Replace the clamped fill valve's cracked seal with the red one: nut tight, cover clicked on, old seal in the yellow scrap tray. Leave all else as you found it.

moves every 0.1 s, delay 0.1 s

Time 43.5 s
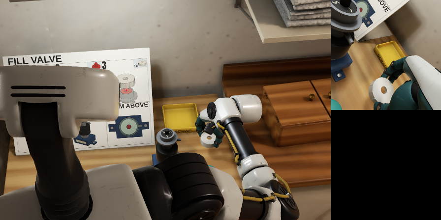C546 R533788496500600500446500584041t515518624i524574625m506573625r490543556l478542551e549732398

R501528500t502530492i498483496m500486495
R499514500t501511499i499494499m500495499
R499505499t500499500i500501500m500501500
Rt500497500i500503500m500503500
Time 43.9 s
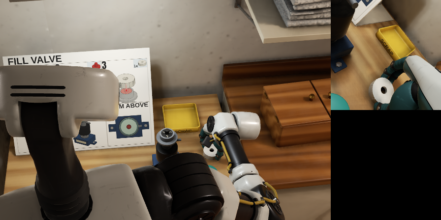C546 R535798497500600500450500587043t515516625i524575625m506574625r490543556l478542551e545734399

Rt500496499i500505500m500505500
Rt500489500i500513500m500513500r500498504l501498503
Rt500492500i500509500m500509500l500499503
Rt501496500i500504500r500498507l501498505
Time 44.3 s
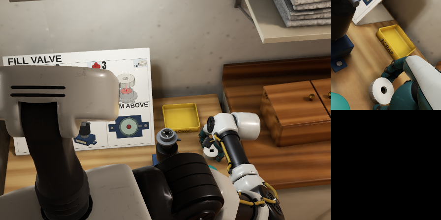C546 R535798497500600500450500587061t514508624i524585626m506584625r490542558l478541552e546734399

Rt501501500i500499500r500500504l500499503
Rr500500504
Rl500500502
Rt500501500r500500502
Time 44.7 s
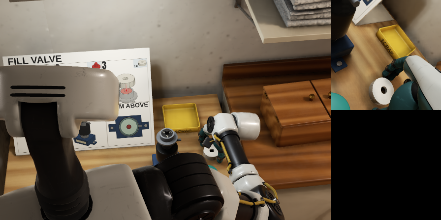C546 R535798497500600500450500587063t515508624i524586626m506586625r490541564l478540557e546734399

Rr500500502
Rr500499501l500500502
R499494500r500499501
R499482500
R499475498501503502500l501499501
R497475495501509506500
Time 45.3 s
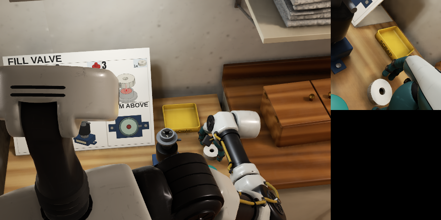C546 R535793497500600500450500587063t515508624i524586626m506586625r490540566l478540559e549732397

R496483494501511507500
R497492497
R498498499500502501500
R499501500
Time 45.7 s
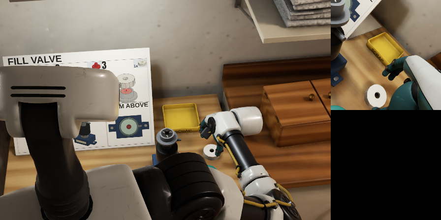C546 R533787495493600502460496592063t515508624i524586626m506586625r490540566l479539560e553731394

hold
hold
Rt500498500i499503500m500495499
Rt500492501i497509501m499478490
Rt500485500i494515500m499465472
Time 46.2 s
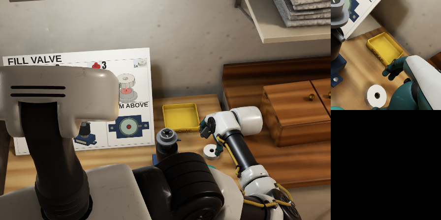C546 R533787495493600501460496592063t515507624i523588626m506582624r490540566l479539560e553731394

Rt500483499i494515498m500467457
Ri495509497m501482466
Rm501494483
Rm501498493
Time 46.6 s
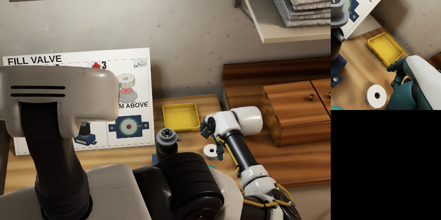C546 R533787495493600501460496592070t515489623i516603625m506544581r490540566l479539560e553731394

Rm500500495
hold
hold
R499499499500501501500t500502501i499500500
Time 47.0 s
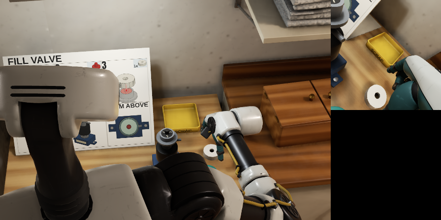C546 R533787495493600501460496592069t515488623i516601625m506544575r490540566l479539560e553731394

R496493495500506504500t500516501i499489500
R492486491501512507500t500511501
R489482488501516509500t500511500i500490499
R489481488501516510500t500510500i500490500
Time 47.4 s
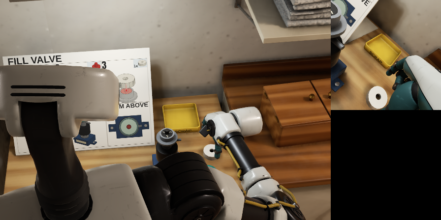C546 R531783493487599503471493595052t515501625i515590626m506544575r490540566l479539560e557729389

R489482488501516510500t500511500i500488500
R489482488501516510500t500511500i500488500
R489482488501516510500t500510500i500488500
R488482488501516510500t500509500i500495500
